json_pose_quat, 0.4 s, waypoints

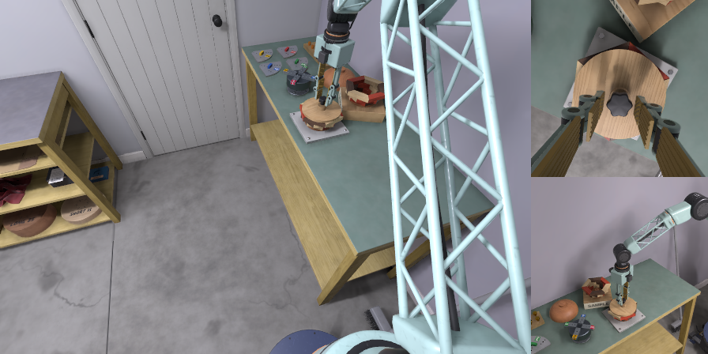R 1021 49 157, 0 -1 -100, -75 -67 0, 50. Base. Camera 55 217 795, 62 6 -78, 9 -100 0
{"arm": {"position": [1.021, 0.049, 0.157], "rotation": [0.002, 0.913, -0.408, 0.001], "gripper": 0.050}, "base": [0.000, 0.000, 0.000]}

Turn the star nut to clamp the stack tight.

{"arm": {"position": [1.022, 0.049, 0.158], "rotation": [0.003, 0.996, -0.093, -0.002]}}
